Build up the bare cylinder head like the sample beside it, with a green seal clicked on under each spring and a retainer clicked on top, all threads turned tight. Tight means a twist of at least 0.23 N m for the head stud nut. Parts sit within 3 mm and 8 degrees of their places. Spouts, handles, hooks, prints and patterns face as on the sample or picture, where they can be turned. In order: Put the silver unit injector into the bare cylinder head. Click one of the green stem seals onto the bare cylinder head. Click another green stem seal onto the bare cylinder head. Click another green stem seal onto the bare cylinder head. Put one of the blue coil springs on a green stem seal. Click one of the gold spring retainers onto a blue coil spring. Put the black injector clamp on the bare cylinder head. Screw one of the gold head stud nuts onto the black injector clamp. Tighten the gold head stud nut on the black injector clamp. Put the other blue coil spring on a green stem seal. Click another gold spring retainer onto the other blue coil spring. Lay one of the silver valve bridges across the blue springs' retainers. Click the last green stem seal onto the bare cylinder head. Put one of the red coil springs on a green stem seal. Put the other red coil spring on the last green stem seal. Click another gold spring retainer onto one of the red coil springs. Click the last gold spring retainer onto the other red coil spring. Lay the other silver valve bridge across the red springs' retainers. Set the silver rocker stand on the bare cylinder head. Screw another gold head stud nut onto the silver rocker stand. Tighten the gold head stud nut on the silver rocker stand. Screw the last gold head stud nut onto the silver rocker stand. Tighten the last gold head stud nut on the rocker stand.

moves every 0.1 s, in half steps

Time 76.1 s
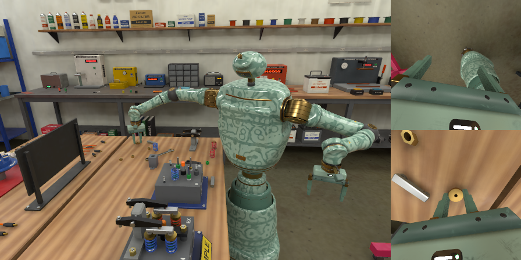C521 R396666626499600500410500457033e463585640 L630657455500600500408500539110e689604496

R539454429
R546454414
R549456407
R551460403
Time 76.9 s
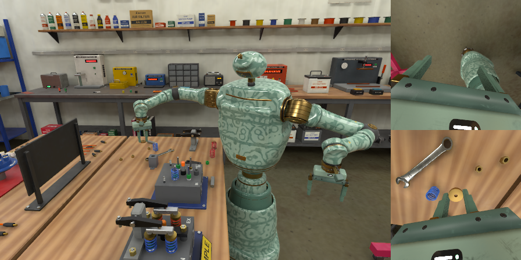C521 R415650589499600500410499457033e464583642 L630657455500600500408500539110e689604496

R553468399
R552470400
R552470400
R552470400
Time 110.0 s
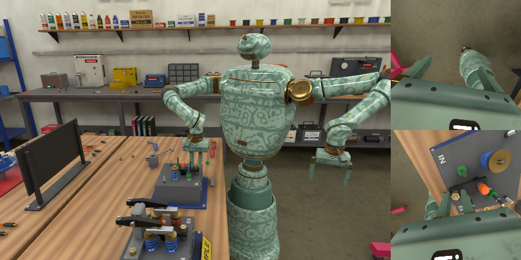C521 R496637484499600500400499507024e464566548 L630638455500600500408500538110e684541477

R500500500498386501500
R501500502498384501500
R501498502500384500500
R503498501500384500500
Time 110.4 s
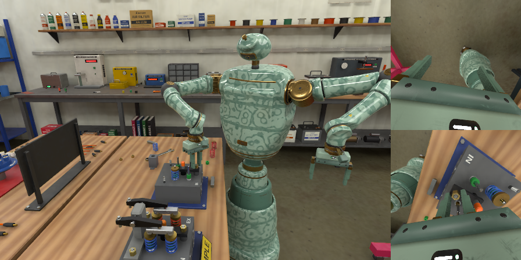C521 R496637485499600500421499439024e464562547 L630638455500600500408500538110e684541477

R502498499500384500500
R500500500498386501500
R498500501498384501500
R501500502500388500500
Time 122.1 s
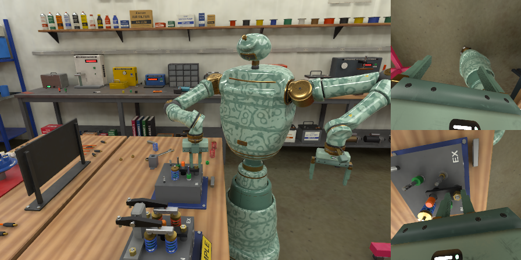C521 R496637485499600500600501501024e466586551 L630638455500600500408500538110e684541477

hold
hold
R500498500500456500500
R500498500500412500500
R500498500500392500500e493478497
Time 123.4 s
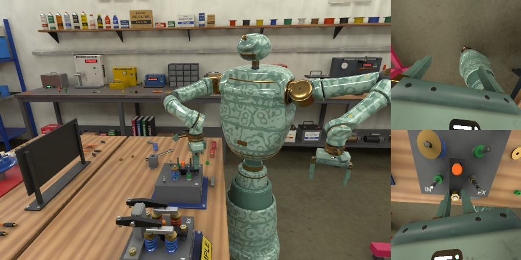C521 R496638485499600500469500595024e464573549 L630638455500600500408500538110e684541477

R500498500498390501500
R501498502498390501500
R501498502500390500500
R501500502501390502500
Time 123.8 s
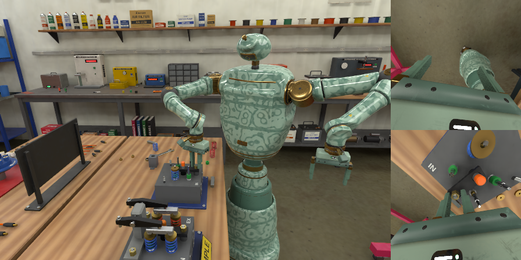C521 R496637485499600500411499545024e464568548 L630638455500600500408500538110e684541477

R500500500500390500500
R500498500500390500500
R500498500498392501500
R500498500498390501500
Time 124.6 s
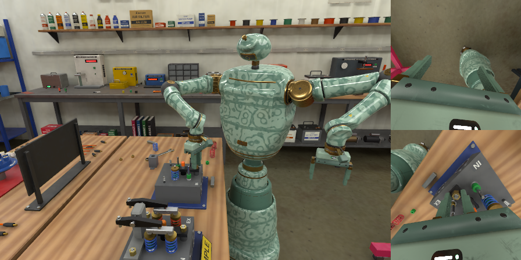C521 R496637485499600500445499416024e465560546 L630638455500600500408500538110e684541477

hold
R500500500500498500500
R501500502500500500486
hold
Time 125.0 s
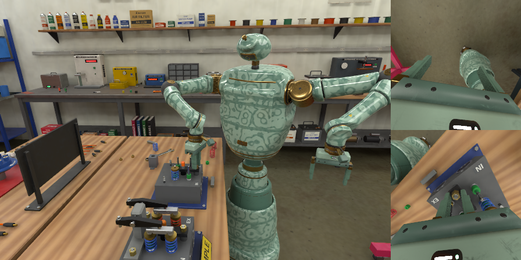C521 R496638484499600500451499413017e465559546 L630638455500600500408500538110e684541477

hold
hold
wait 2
R501498502500544500500
R501498502500588500500
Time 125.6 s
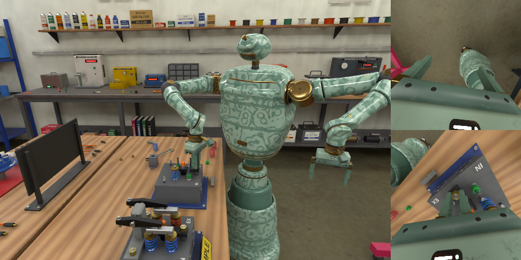C521 R496638484499600500442499419016e465560546 L630638455500600500408500538110e684541477

R499498503500608500500
R499498503500608500500
R498498501499608498500
R498498501499608498500
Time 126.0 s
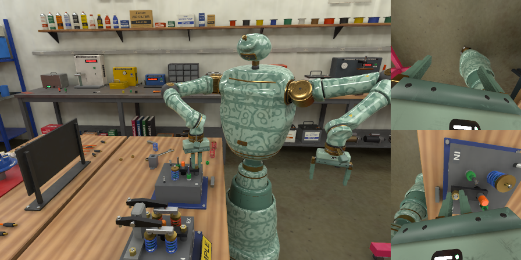C521 R496638484499600500402499483016e464563547 L630638455500600500408500538110e684541477

R498498501502608499500e496528509
R498498501502608499500
R498498501500608500500
R497498502500610500500
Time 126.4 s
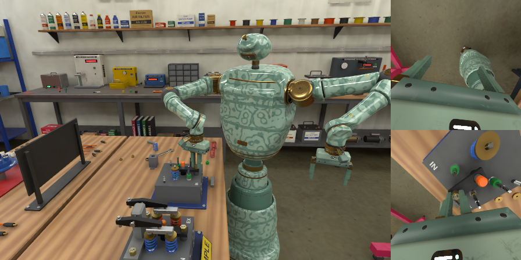C521 R497638484499600500417499556016e464569548 L630638455500600500408500538110e684541477

R497498502500610500500
R497498502500608500500
R497498502500606500500
R497498502500608500500
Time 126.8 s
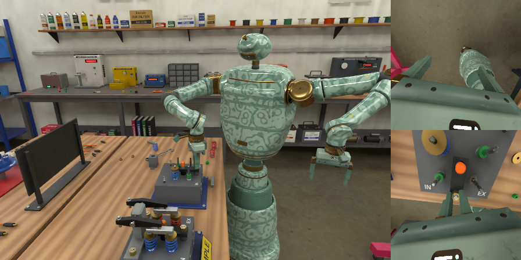C521 R497638484499600500481500598016e464574549 L630638455500600500408500538110e684541477

R495498503500610500500
R495498503500608500500
R495498503500608500500
R495498503500606500500
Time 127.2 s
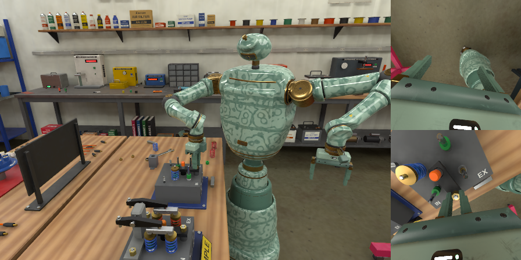C521 R497638484499600500555500584018e465579550 L630638455500600500408500538110e684541477

R501500502500474500500
hold
hold
hold
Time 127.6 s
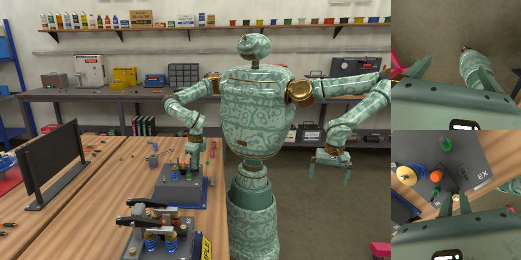C521 R496638485499600500545500590017e464578550 L630638455500600500408500538110e684541477

hold
R503498501500512500492
R503498501500522500500
R503498501500520500500
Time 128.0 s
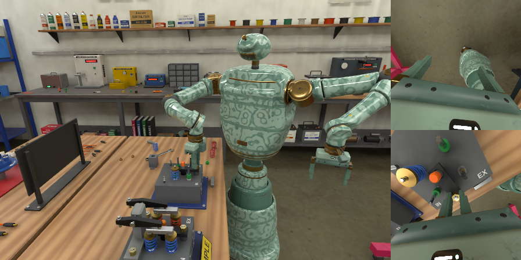C521 R496638485499600500550500587017e464578550 L630638455500600500408500538110e684541477

hold
hold
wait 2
R503498501499504498510
R503498501499504498508
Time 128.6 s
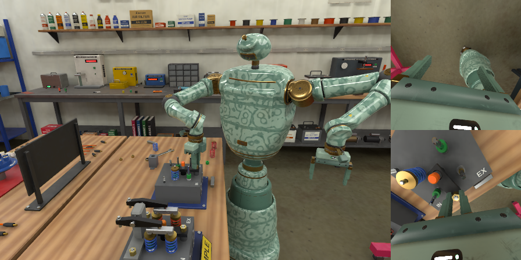C521 R496638485499600500553500585017e464578550 L630638455500600500408500538110e684541477

hold
hold
hold
hold
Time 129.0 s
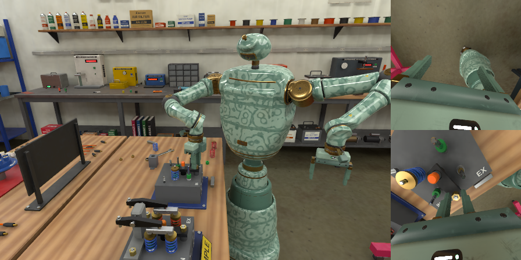C521 R497638485499600500554500584025e464579550 L630638455500600500408500538110e684541477

hold
R500500500
R500482500
R499446503
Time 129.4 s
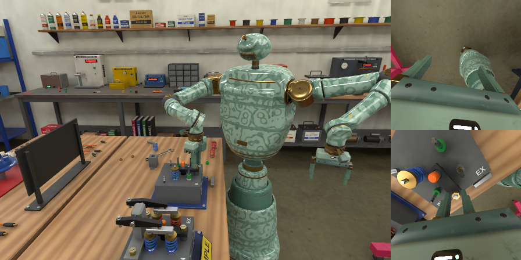C521 R497635484499600500554500584025e464578550 L630638455500600500408500538110e684541477

R489430523500496500500
R469442557498490501500
R452468586500484500504
R444490600500478500500
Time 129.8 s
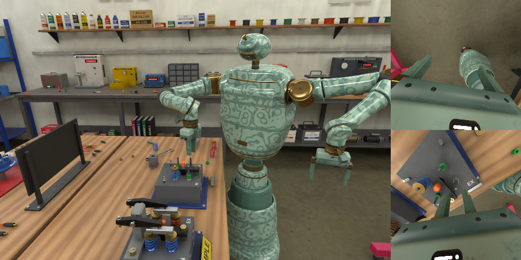C521 R491625494499600499549501587029e457571559 L630638455500600500408500538110e684541477

R442502601501474502503
R443510603501474502500
R443514603503474501503
R441518604502474499500
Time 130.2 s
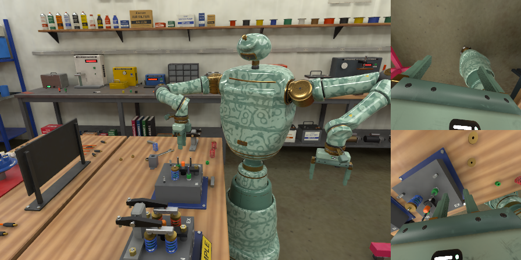C521 R478627518499600499530501595035e450570582 L630638455500600500408500538110e684541477

R442518601500472500503
R444520600501472502500
R446520599501474502500
R445522597503474501500
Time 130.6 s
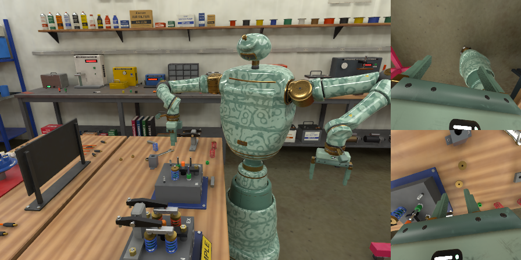C521 R466631539500600499511501599038e449568607 L630638455500600500408500538110e684541477

R443524598503474501505
R443526598501474502500
R446526599500474500503
R446526599500474500500
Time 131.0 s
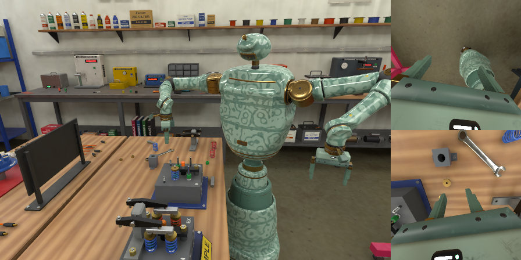C521 R455637559500600499491501600046e456566628 L630638455500600500408500538110e684541477

R443528598501474502503
R443528595501474502500
R443530595501474502500
R446532596500474500500
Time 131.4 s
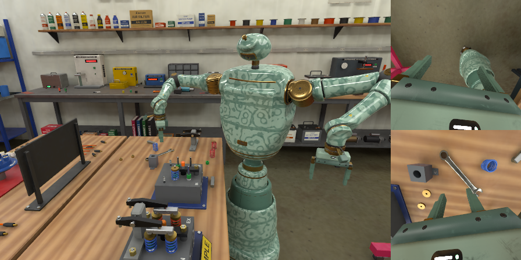C521 R443643579500600499473501596049e465562643 L630638455500600500408500538110e684541477

R446534596500472500505
R447536593501472502500
R452536583501480502500e517498520
R462530565501490502500e513502513
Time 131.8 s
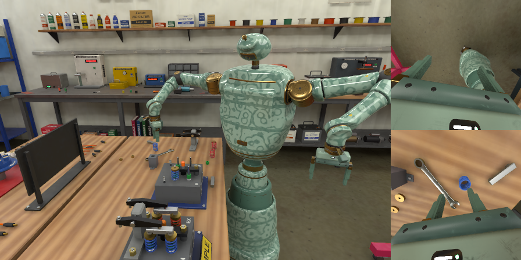C521 R434650596500600499458501591054e470560649 L630638455500600500408500538110e684541477

R476522541
R487516522
R494510509
R498508504
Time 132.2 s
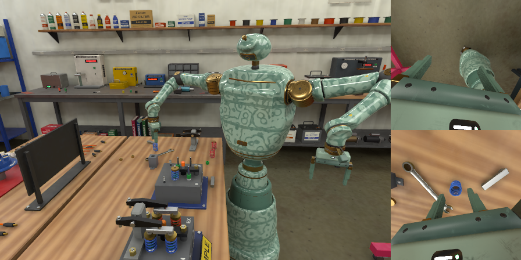C521 R430654602500600500457500590054e471560649 L630638455500600500408500538110e684541477

hold
hold
hold
hold
R502516499500500500494
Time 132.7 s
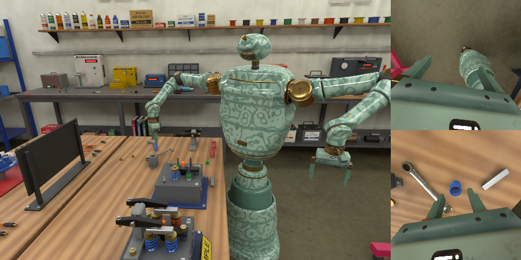C521 R430654602500600500457500590054e471560649 L630638455500600500408500538110e684541477

R501532497500500500489
R501534497
R501526497
R502514499
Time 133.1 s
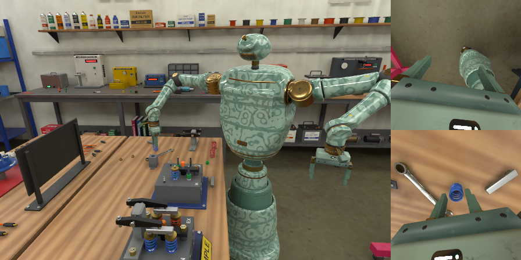C521 R431661602500600500457500590043e468562647 L630638455500600500408500538110e684541477

hold
R500500500
R500500500500500500460
R500500500500500500460
R500498500500500500466
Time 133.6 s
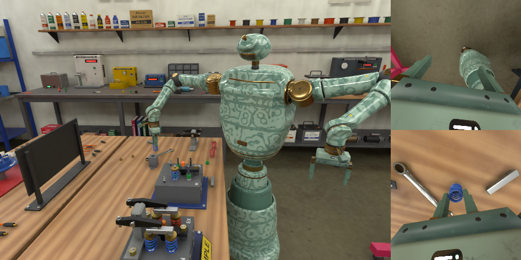C521 R431661602500600500457500590033e468562646 L630638455500600500408500538110e684541477

hold
hold
hold
R502482496
R508462486
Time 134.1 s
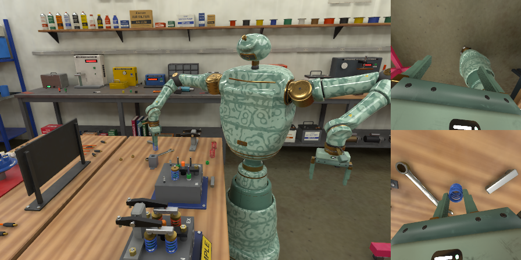C521 R431659601500600500457500590033e468562647 L630638455500600500408500538110e684541477

R519444462500496500500
R529434440502490499500
R536434424502484499500
R539438415499482498500
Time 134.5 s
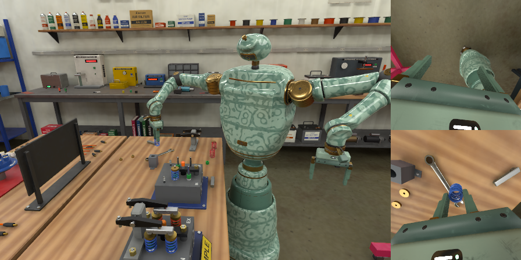C521 R437646588500600500450500586033e468561647 L630638455500600500408500538110e684541477

R544444410499482498500
R544448407499482498500
R543452406500482500500
R542456404500480500500
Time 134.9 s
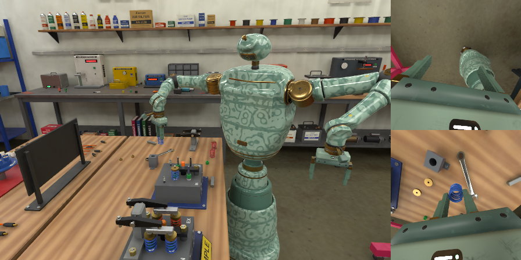C521 R446635568500600500439500579033e462563639 L630638455500600500408500538110e684541477

R544458403500480500500e456508428
R547460404499482498500e459504422
R546462402500482500500
R547466404502482499500
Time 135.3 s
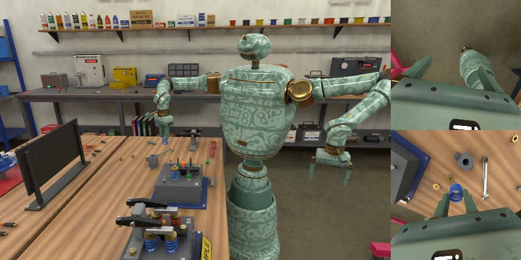C521 R455627548500600501429499570033e454565623 L630638455500600500408500538110e684541477

R546466402500480500500
R546468402499480498500
R547470401499482498500
R546470399499482498500
